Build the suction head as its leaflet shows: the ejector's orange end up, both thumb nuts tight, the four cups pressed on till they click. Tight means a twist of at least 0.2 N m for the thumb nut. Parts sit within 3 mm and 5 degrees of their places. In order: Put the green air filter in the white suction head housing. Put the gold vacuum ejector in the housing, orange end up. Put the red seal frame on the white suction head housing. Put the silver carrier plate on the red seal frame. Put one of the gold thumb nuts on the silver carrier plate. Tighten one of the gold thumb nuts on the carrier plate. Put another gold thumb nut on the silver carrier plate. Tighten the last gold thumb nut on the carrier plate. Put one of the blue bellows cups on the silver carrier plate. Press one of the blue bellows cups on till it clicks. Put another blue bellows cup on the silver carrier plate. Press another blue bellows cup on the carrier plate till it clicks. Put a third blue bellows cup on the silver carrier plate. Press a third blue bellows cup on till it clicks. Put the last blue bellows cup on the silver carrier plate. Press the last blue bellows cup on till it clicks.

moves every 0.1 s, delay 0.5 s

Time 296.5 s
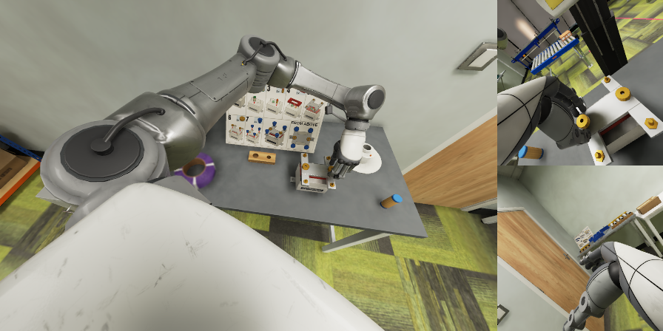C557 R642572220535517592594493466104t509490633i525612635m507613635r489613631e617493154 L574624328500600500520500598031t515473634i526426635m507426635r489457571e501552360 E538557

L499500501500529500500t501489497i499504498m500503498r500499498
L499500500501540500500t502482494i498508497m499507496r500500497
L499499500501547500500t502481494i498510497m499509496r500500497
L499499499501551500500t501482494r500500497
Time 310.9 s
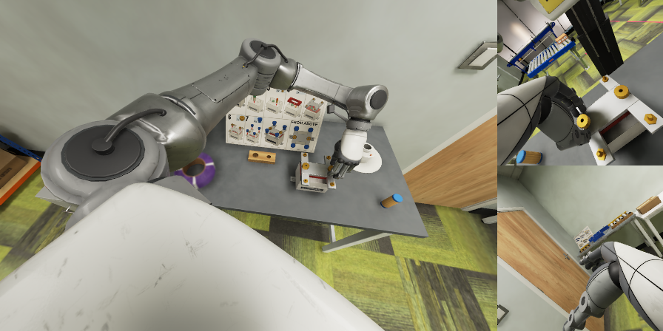C557 R642572220535517592594493466104t509490633i525612635m507613635r489613631e616492155 L573624328500600500524500597032t515473634i525425635m507426635r489457571e502553359 E538557

L498499500500504500500t500497500i500504500m500505500
L498499501500515500500t500497501i500499500m500499500
L498499501501529500500i500499500m500499500
L499500500501540500500t501496500
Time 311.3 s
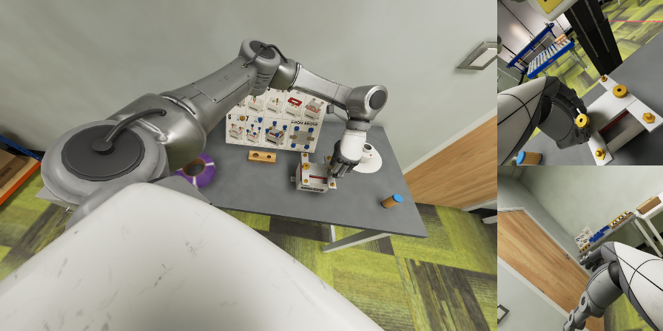C557 R642572220535517592594493466104t509490633i525612635m507613635r489613631e617492155 L574624328501600500526500597026t515471634i525429635m507430635r489457571e502553359 E538557

L499500499501547500500t500494498i500504499m500506498r500500499
L499499499501550500500t501487496i499508498m499510497r500500497
L499498499501551500500t502481493i499511497m499513495
L499498499501551501500t501482494i499508498r500500497
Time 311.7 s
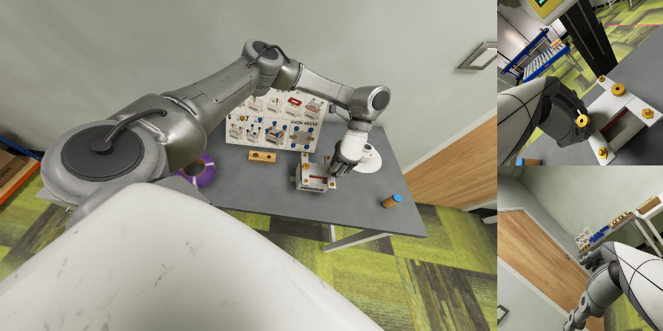C557 R642572220535517592594493466104t509490633i525612635m507613635r489613631e617492155 L574624328501600499536500593021t515468634i526431636m507432636r489457571e505553358 E538557

L499498499502551501500t501481494i499508498r500500497
L498498499502551500500t501481494r500500497
L498498499501551500500t501481494r500500497
L498498499501551500500t501480494r500499497
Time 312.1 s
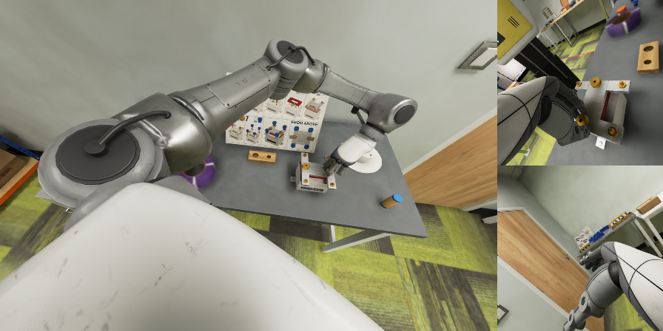C557 R642572220535517592594493466104t509490633i525612635m507613635r489613631e616492155 L573624328501600499586499551018t516467634i526433635m507432636r489457570e518550349 E538557

L498498499501551500500t501480494i499506498r500499497
L498498499500551500500t501480494r500499497
L498498499500551500500t501480494e492472503
L497498500501551500500t501480493r500499498
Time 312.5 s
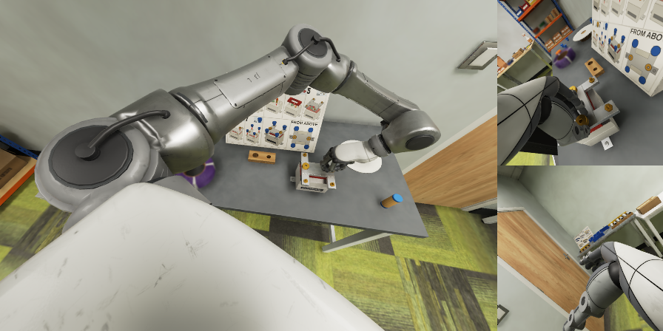C557 R641572220535517592594493466104t509490633i525612635m507613635r489613631e616492155 L573624328501600500595499469017t516467634i526435635m507433636r489456566e525539343 E538557

L497498500501551499500t501481494
L497498500500551499500t501481494r499498499
L497498501500551500500t501481494
L497498501500550500500t501481494
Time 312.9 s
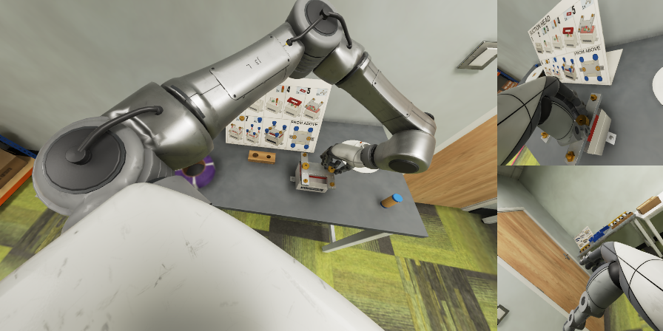C557 R641572221535517592594493466104t509490633i525612635m507613635r489613631e616492155 L574624328500600500556500417017t516467634i526435635m507433636r489455562e524531343 E538557

L497498501500550499500t501481494
L497498501500551499500t501481494e467485516
L497498501500551499500t501481494
L498499502499551500500t501481494e481479503
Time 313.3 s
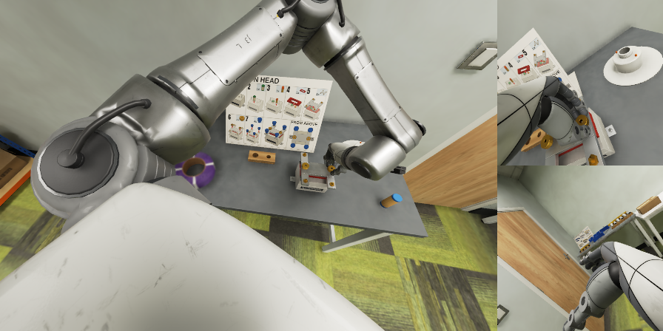C557 R641572221535517592594493466104t509490633i525612635m507613635r489613631e616492155 L574624328500600500474500404017t516467634i526435635m507433636r489454560e515519349 E538557

L498499502499551500500t501481494e499470488
L499498501499551499500t501481494m500510496
L499498502499547499500t501481494i498507498
L499498502499529499500t501481494
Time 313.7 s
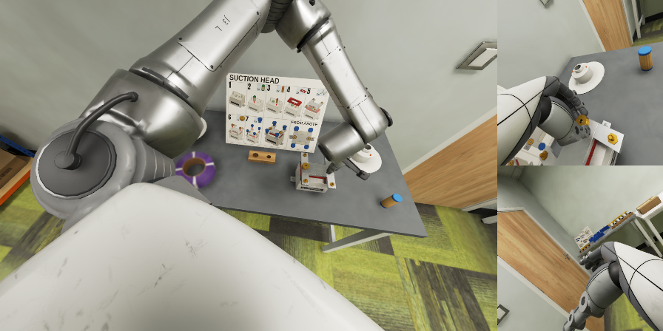C557 R642572221535517592594493466104t509490633i525612635m507613635r489613631e617492155 L574625328500600500420500440017t516467634i526435635m507433636r488453560e505515354 E538557

L499498502500511500500t501481494
Lt501481494
Lt501481494
L498499500500500500500t501480493
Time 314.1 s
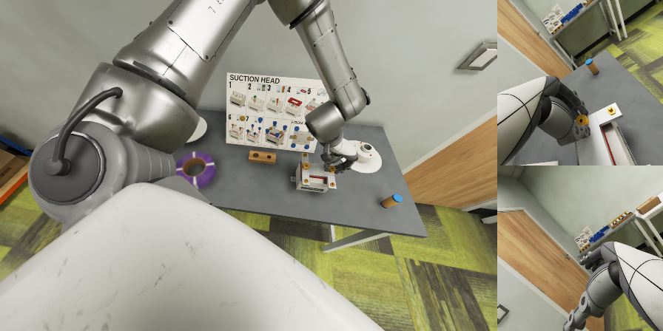C557 R642572221535517592594493466104t509490633i525612635m507613635r489613631e617492155 L574625328500600501401500512017t516467634i526435635m507433635r488453560e505503349 E538557

Lt501480493
Lt501481493
L499499500t501481494
L498499500500500500500t501481494
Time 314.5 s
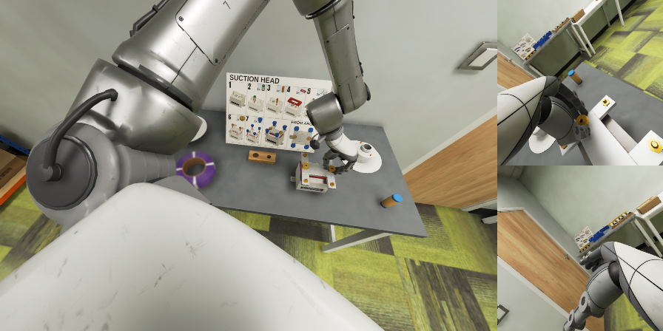C557 R642572221535517592594493466104t509490633i525612635m507613635r489613631e617492155 L574624328500600500407500538017t516467634i525435635m507433636r488453560e511499343 E538557

Lt501481494
Lt501481494
Lt501481494
Lt501482494
L499499501499499500500t500491498i500503499m499505498
L499498502499498500500t500501500i500499500m500501500
L499498502499497500500m500499500
L499499501500497500500
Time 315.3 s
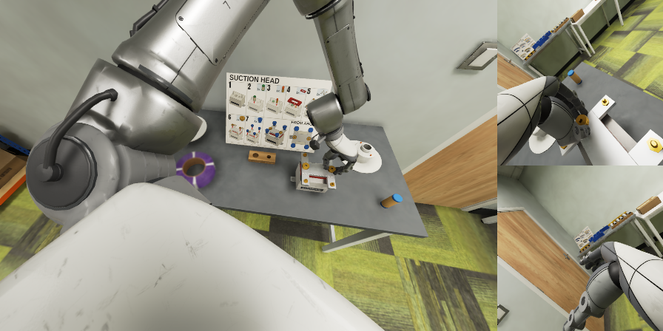C557 R642572221535517592594493466104t509490633i525612635m507613635r489613631e617492155 L573624328500600501408500538017t516466634i525435635m507432636r488453560e511499343 E538557

L499499500500488499500t500500499i499500500m500499500
L499500500499474499500t500501500i500499500m500498500
L498500499499462500500t499504500i500494500m500494500r500501501e465535538
L497499499499454500500t499505500i500492500r500502505e470545535
L497498500500449500500t499504500i500494500m500496499r501503507
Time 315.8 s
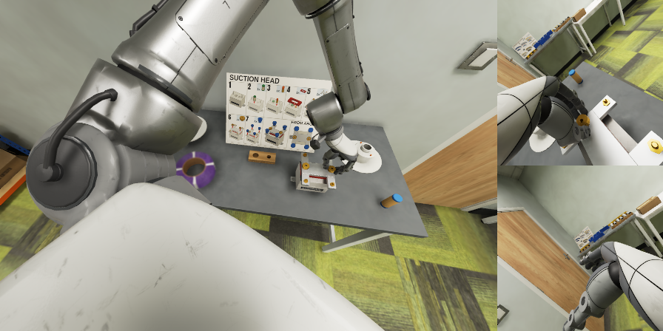C557 R642572221535517592594493466104t509490633i525612635m507613635r489613631e617492155 L574624328500600500407500536021t515469634i526432636m507431636r488453560e510499343 E538557

L499498500500447499500t500501500i500498500r501503507
L500499498501446499500r500501506e530521491
L501500498501445500500r500500504
L500500498501446500500
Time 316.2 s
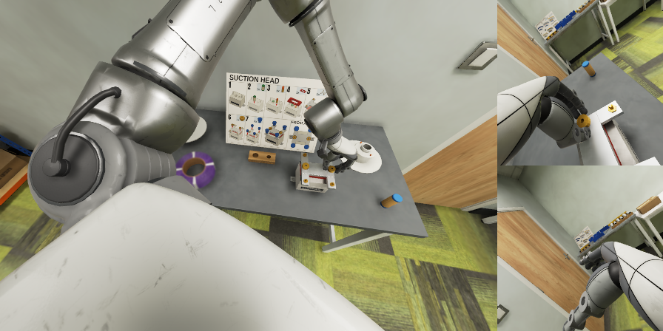C557 R642572221535517592594493466104t509490633i525612635m507613635r489613631e617492155 L574625328500600500400500493027t515471634i525429635m507428636r488454561e498511356 E538557

L499500499500446500500
L499500499500446500500
L499500499500445501500
L500500499500446501500
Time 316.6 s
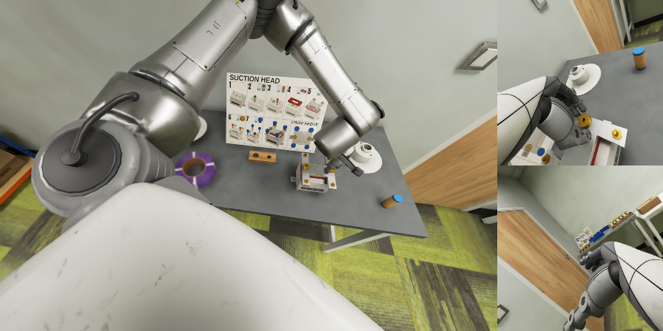C557 R642572220535517592594493466104t509490633i525612635m507613635r489613631e617492155 L574624328501600499435500424032t515474634i525425636m507425635r489457569e507522355 E538557

L499500498500446501500e520520485
L499500498500446500500e518512485
L500500499500445500500e513508488
L500500500500445500500
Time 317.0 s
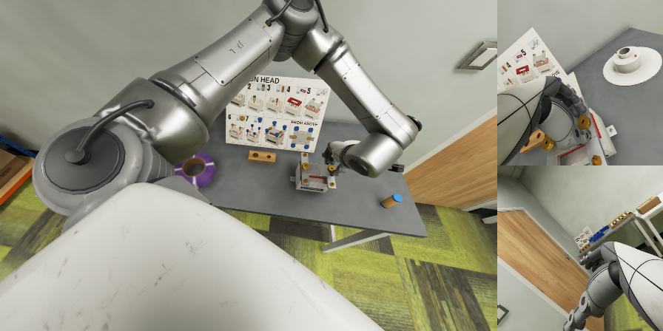C557 R642572221535517592594493466104t509490633i525612635m507613635r489613631e617492155 L573624328501600499511499401032t515474634i525425636m507425635r489456571e519531348 E538557

L500500501500446500500
L499500501499446499500
L499500500499445499500e488519511
L499500500500445499500
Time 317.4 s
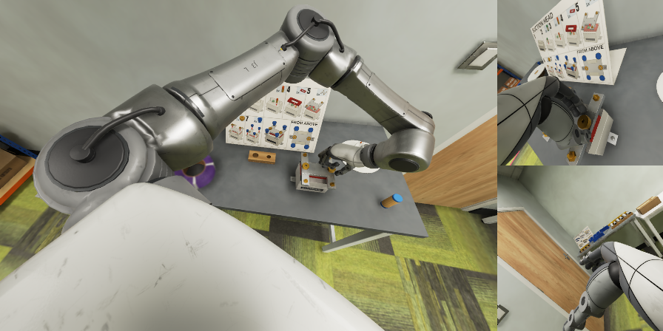C557 R642572221535517592594493466104t509490633i525612635m507613635r489613631e616492155 L573624328501600500580499440032t515474634i525425636m507425635r489456571e525537343 E538557

L499500500500446499500
L499501500499445499500
L499500501499445499500e460519525
L499500501499457499500
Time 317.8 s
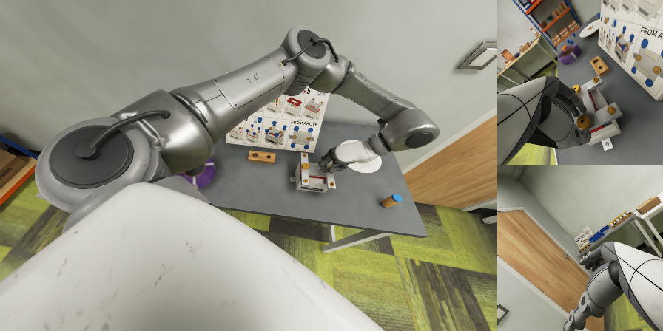C557 R641572221535517592594493466104t509490633i525612635m507613635r489613631e616492154 L573624328501600500599499516032t515474634i525425636m507425635r489456571e521546347 E538557

L499499500499478499500
hold
L500500499
hold
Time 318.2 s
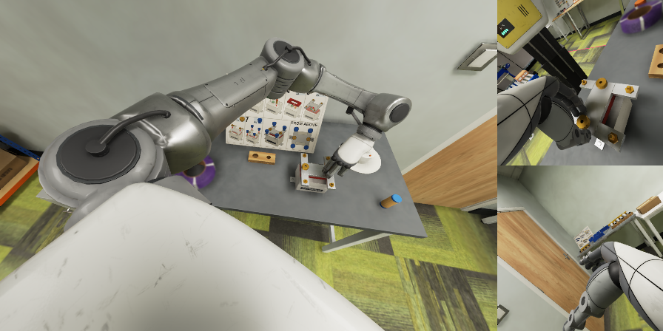C557 R641573220535517592594493466104t509490633i525612635m507613635r489613631e617493154 L573625328500600501556499583032t515474634i525425636m507425635r489456571e508553356 E538557

hold
hold
hold
hold
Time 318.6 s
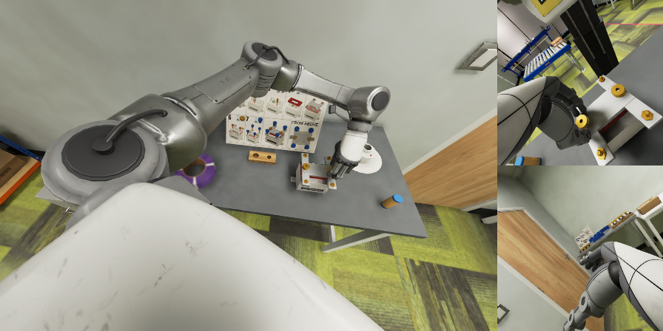C557 R642572220535517592594493466104t509490633i525612635m507613635r489613631e617492154 L574624328500600500530500596032t515474634i525425636m507425635r489456571e503554359 E538557

L499500500
hold
hold
L498499500500501500500t500498500i500502500m499502500
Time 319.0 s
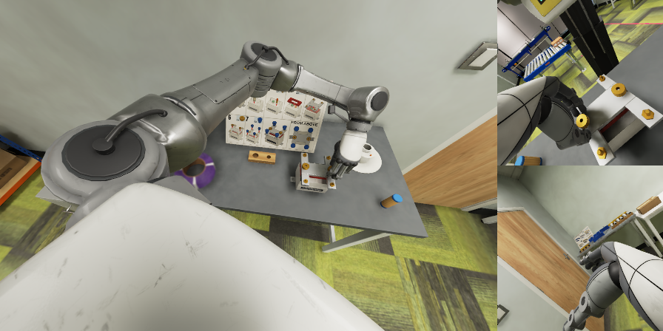C557 R642572220535517592594493466104t509490633i525612635m507613635r489613631e617492154 L573624328501600500530500595032t515474634i525425636m507425635r489456571e503554359 E538557

Lt501495500i500505500m499505500
L499499499500502500500i500505500
Lt501496500i500505500m500505500
L499499500500502500500t501496500i500505500m500505500
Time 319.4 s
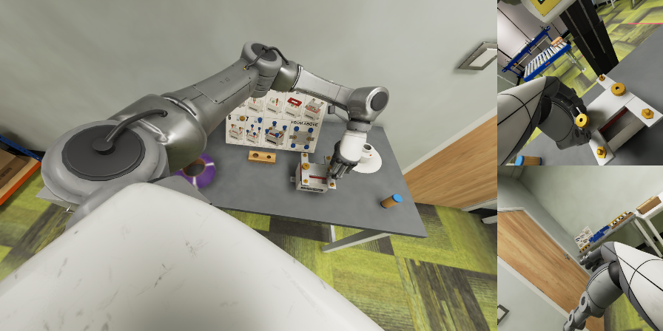C557 R642572220535517592594493466104t509490633i525612635m507613635r489613631e617492155 L573625328501600500530500595032t515474634i525425636m507425635r489456571e503555359 E538557

L498499500500504500500i500505500m500505500
L498499500500515500500t501496500i500501500m500499500
L499499500500529499500t501489497i499506498m500506497r500500499
L500499500501542499500t502476491i498512495m500512494r500500497
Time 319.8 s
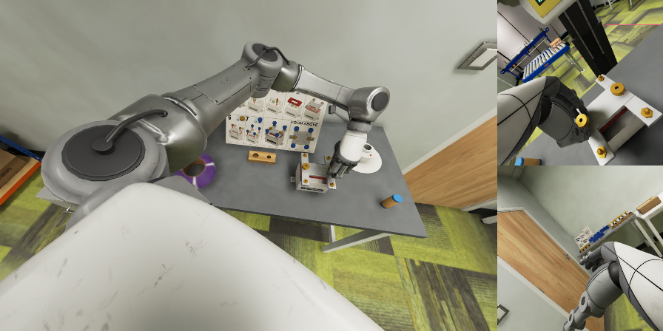C557 R642572220535517592594493466104t509490633i525612635m507613635r489613631e617492154 L574625328501600500532500595022t515469634i525431636m506430635r489456571e504555358 E538557

L500499499501551500500t504467485i497518493m499518492
L500499499501555501500t503468486r500500497
L500499498502555500500t503469486m499518492r500500497
L500498498502555500500t503469486r500500497e524476481
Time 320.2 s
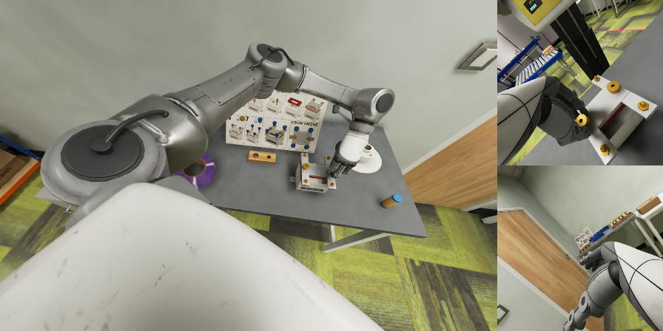C557 R642572220535517592594493466104t509490633i525612635m507613635r489613631e617492154 L574624328501600500547500588020t516467635i526432636m506431636r489456571e506554357 E538557

L499498498501556500500t503469486r500500497e520468482
L499498498501556500500t503469486r500499497
L498499498501555500500t503469487i498517494r500499497
L498499498501555500500t503469487r500499497
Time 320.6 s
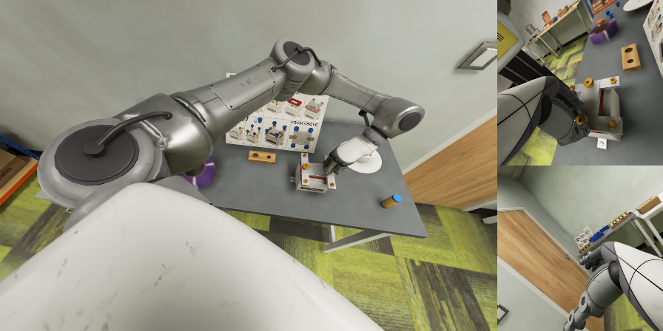C557 R642572220535517592594493466104t509490633i525612635m507613635r489613631e616492154 L574625328501600499595499533015t516464633i525434635m506432635r489456567e519550348 E538557

L498498499501556500500t503469486r500499498e497470498
L498498499501556500500t503469486e490475505
L497498499501555500500t503468486r500498499
L497499499500555499500t503468486i496515494
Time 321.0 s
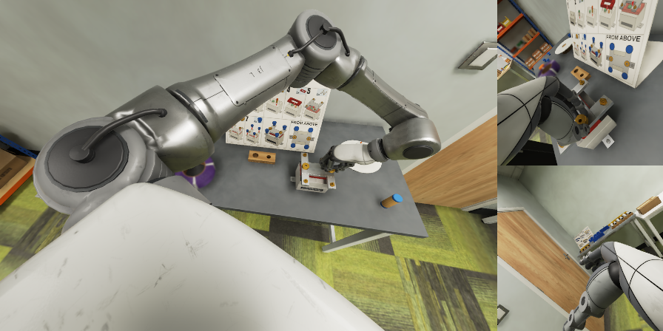C557 R641572220535517592594493466104t509490633i525612635m507613635r489613631e616492155 L574625328501600499588499453015t516464633i525434635m506432635r489456563e526537342 E538557

L497499500500555499500t503468486
L496498500501555500500t503468486i497513495
L496499501501555500500t502468486
L496499502500556500500t502468486
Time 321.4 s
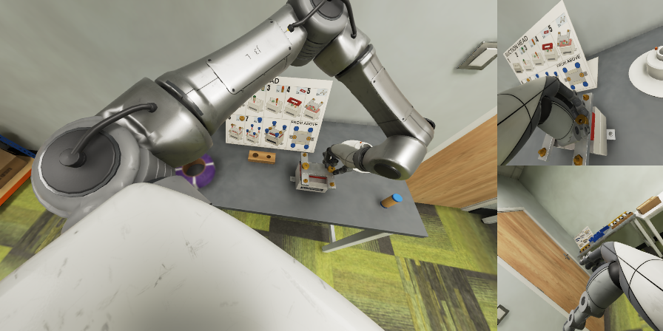C557 R641572221535517592594493466104t509490633i525612635m507613635r489613631e616492155 L574625328500600500525500403015t516465633i527436635m506432635r489455561e524526343 E538557

L496499502500556499500t502468486i497511495e467483514
L497499502500556499500t502468486i497512495e477478505
L499499500499554499500t502468486i496515494m501515493
L500499500499545499500t502468486i497518493
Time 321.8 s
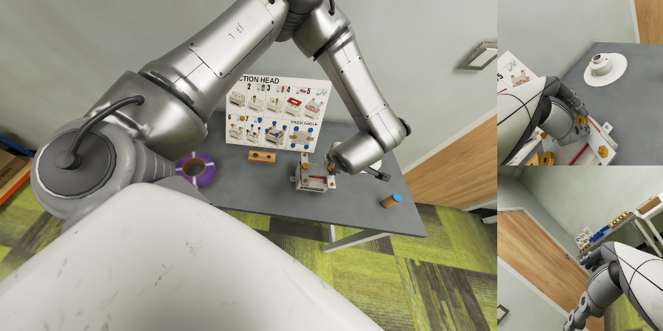C557 R642572221535517592594493466104t509490633i525612635m507613635r489613631e616492155 L574625327500600500447500415014t516465633i526437635m505432635r489453560e514518349 E538557

L499498500500534500500t502468486i497518493
L498498498500524500500t502467486m500513494
L497499497499517500500t502467486i496519493m500510495
L497499497499509500500t502467486
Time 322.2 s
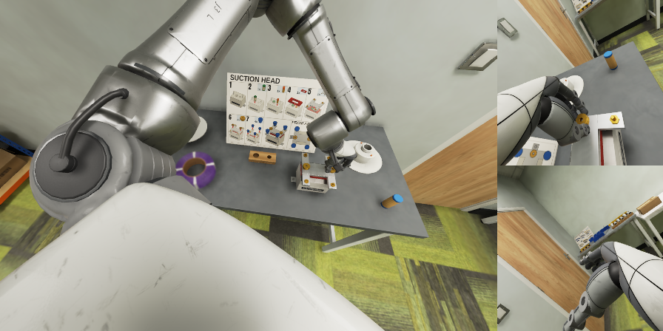C557 R642572221535517592594493466104t509490633i525612635m507613635r489613631e617492154 L574625327500600501402500481015t516465633i526433635m505434635r489453560e503510354 E538557

L497499496t502467486
Lt502468486i497521492
Lt502468486
L498499499500500500500t502468486
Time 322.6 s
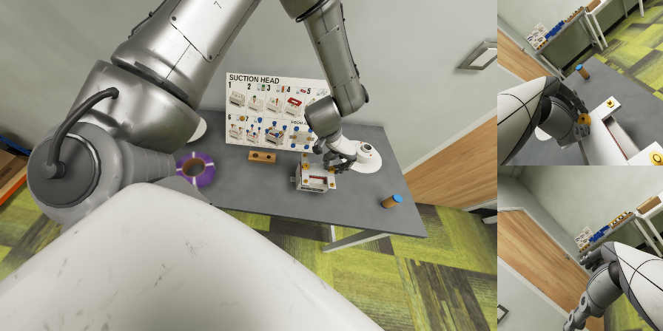C557 R642572220535517592594494466104t509490633i525612635m507613635r489613631e616492154 L573625328501600500404501528014t516465634i526432636m506437634r489453560e506501346 E538557

Lt502468486m500509496
Lt502468486
Lt502468486m499508496
L498499500500500500500t501468486
Lt501468486
Lt501468486
